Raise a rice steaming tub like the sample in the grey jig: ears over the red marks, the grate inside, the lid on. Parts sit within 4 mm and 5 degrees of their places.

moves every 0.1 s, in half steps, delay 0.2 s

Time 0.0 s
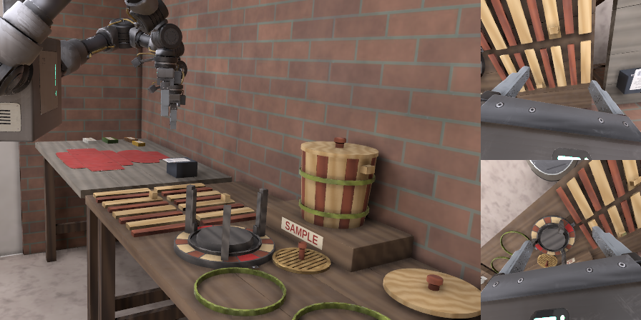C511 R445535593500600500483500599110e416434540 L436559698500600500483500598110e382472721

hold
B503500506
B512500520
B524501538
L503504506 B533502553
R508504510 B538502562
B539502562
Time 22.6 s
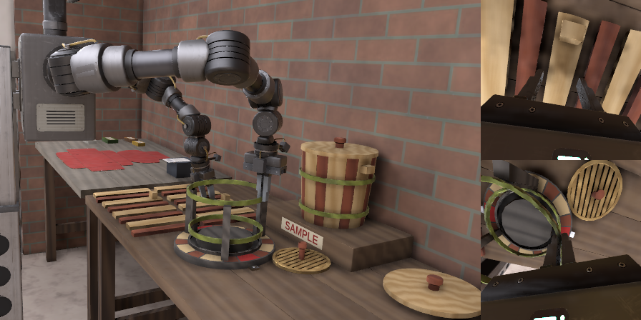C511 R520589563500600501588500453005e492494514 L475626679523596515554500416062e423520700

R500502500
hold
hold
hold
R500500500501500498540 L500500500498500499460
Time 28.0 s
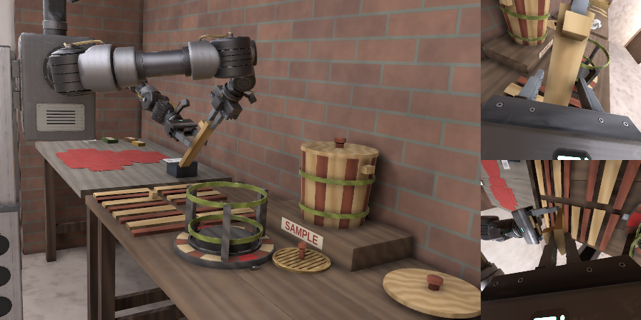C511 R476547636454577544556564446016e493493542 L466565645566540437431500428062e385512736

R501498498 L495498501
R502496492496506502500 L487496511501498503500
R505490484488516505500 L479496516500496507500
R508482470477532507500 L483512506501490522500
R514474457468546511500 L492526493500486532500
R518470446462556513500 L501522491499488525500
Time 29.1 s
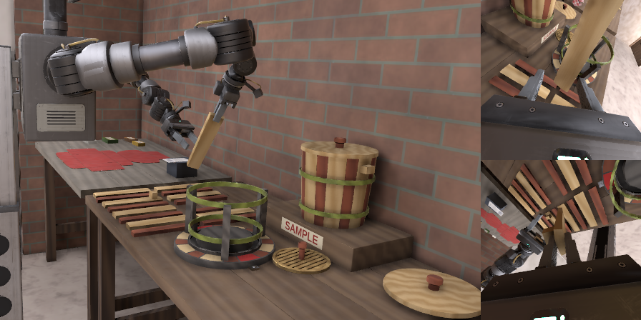C511 R482539620465587536507541409016e492482534 L463569646563552443439488422062e386508735

R523478437468570511500e476442470 L522582439503462565500
R526480436471570510500e476448470 L515582435506456564500
R522484439472570509500e478458471 L495574434509450559500
R519486441471572506500e477460472 L475568432513446557500
R519492441474574505500e476462470 L462562431515444553500
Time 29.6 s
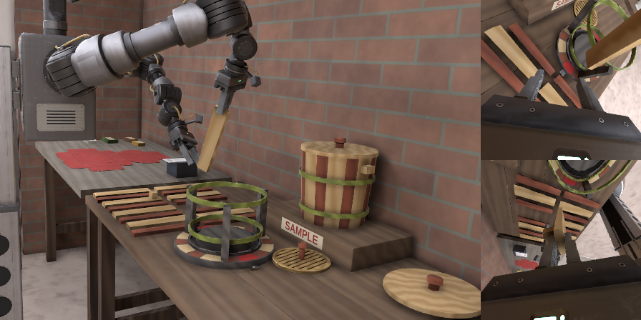C511 R487533605476593526448510415016e486467526 L466585635548577458469470410062e411501716

R522494439477574503500e479470469 L458560429518444548500
R527494435479574504500e477472468 L459562427522442545500
R527496435479574504500e481478470 L462562431523444539500
R526496436482574503500e482482471 L467562446519454530500e526562378
R527496439483574501500e481482470 L475560464516468521500e510570420
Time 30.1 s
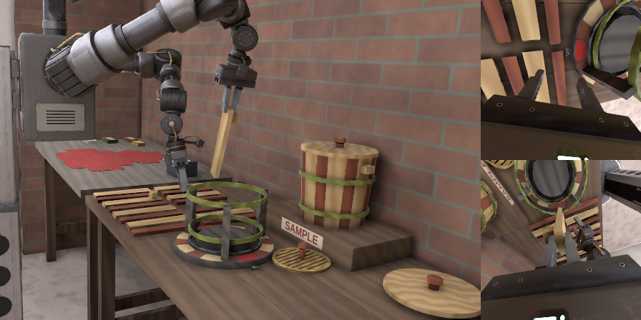C511 R493531589485597517406492466016e480458518 L458602617521597488528483406062e434501676

R528496437485576502500e484488468 L485548482509484512500e502560457
R528498437486576501500e488494470 L494532494502494504500e499540483
R530502434487576502500e485492470 L500516500e498520499
R532504431487576502500e486496469 Le499508502
R532506435490572501500e493506468
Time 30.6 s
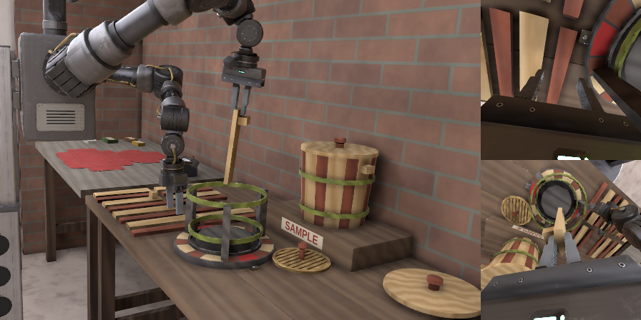C511 R500530572492599510407489534016e476455510 L453615609505600504553500415062e437516657

R528508440493564500500e498514468
R522508455496548500500e498514476
R514506473497530501500e499508486
R506502490
R501500498500504500500
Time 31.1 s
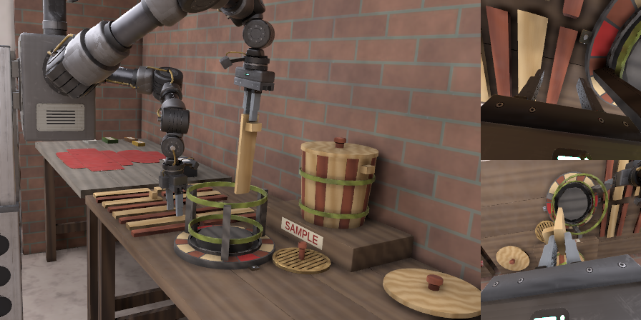C511 R508532556496600506442493581016e474456502 L453616608506600503553500415062e437517657

hold
hold
R500504500 L500500500500500500484
R499514502
R497532501
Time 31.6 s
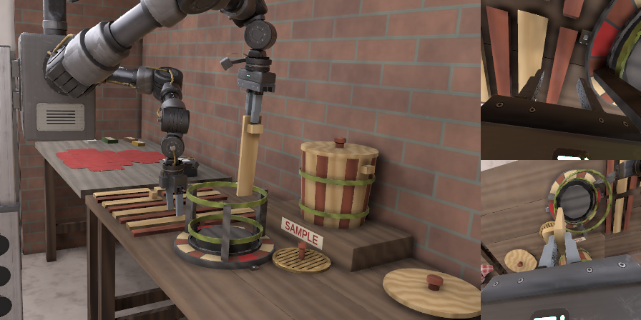C511 R508533554496600506448493585016e474457501 L453616609506600503553500415062e437517658

R497552501498500499500
R497574501
R499586502 L498500499
R497586501e522542499 L497506498
R497580501 L493514496
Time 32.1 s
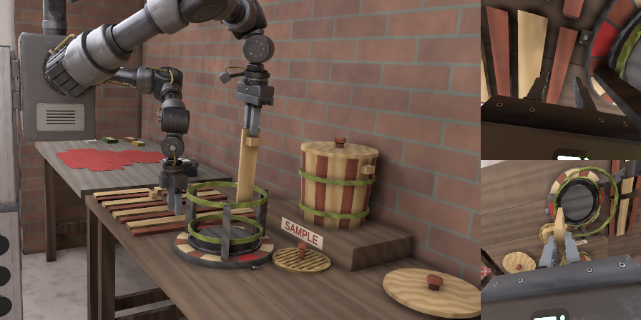C511 R508543554497600505448494585016e477463500 L453616609506600503553500415046e437517658

R497566501 L485526494
R500554500e516546496 L478536489501500498500e495542492
R501544498 L478542489e491554495
R501540498 L480542491e491550492
R500534500 L487536495
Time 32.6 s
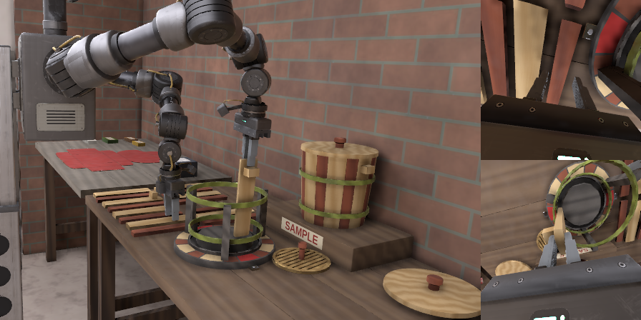C511 R508563555496600505448494585016e482474500 L450621607506600503553500415046e436521656

R498532499 L490528497
R498528499 L494520499
R500522500e505522499 L497512498
R500514500e505524496
R500508500e503520495
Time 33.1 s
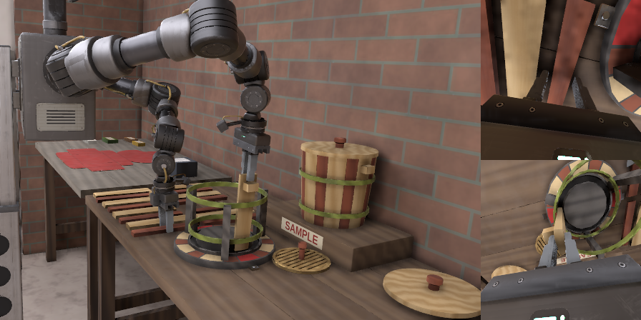C511 R508573554496600505448494585016e484480500 L447629606506600504553500415046e434530655

hold
hold
hold
R499498502500500500540 L500500500500500500460
R500498500500500500540 L500500500500500500460
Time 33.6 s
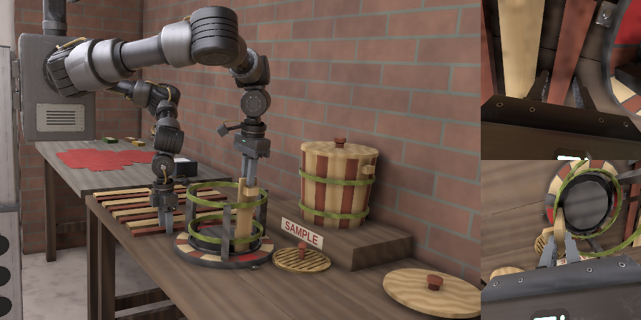C511 R508575554496600505448494585016e485483499 L447630605506600504553500415046e434531655

R500498500500500500540 L500500500500500500460
R500498500500500500540 L500500500500500500467
R497498501500500500540
R499498502500500500540
R499486502500500500540 L499498502
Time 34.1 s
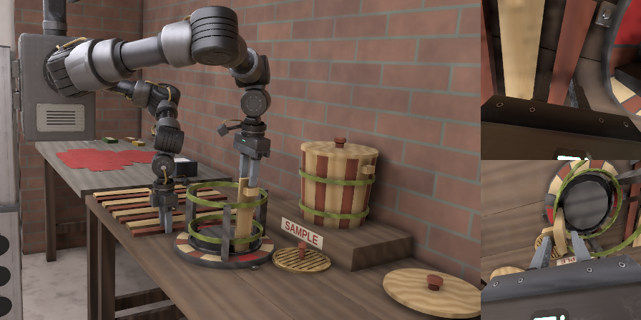C511 R508574554496600505448494585044e485483499 L447630605506600504553500415032e434531655

R499468506502500501540 L499496502
R489450522504498505527 L499484502
R483440541508496507500 L499468502
R475436569512492512500 L499444509498504499500
R468438590516490516500 L500428519496510495500
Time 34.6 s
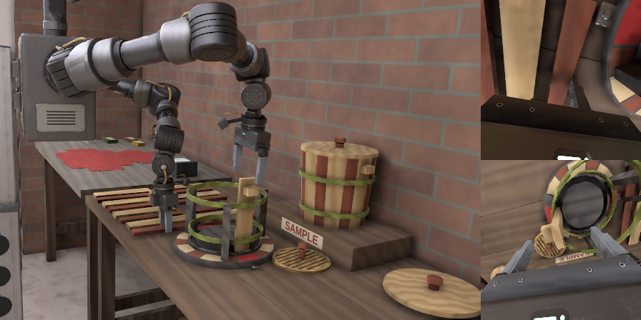C511 R507569556495600507447492585110e484481499 L447629605506600504553500415032e435530655

R462440603518488517500e508474549 L508416533491524488500
R459442608519488518500e507476551 L516414544488538481500
R458444610519490518500e509484552 L524418554485548475500
R460450611521490519500e511496553 L528422558482556468500
R459460613522490518500e512504554 L533422562483558462500
